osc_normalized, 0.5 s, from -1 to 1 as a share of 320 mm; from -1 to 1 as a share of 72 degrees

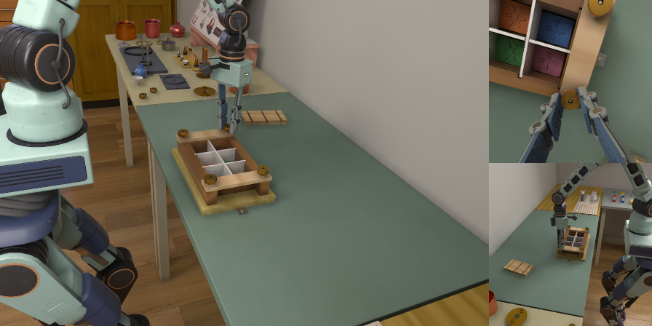R 466 115 88, -1 0 -100, -51 86 0, 26. Base. Camera 98 -815 564, 36 78 -51, 92 -38 6

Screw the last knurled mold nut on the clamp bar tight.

[0.000, 0.000, 0.000, 0.001, 0.000, -0.005, 0.47, 0.000, 0.000, 0.000]
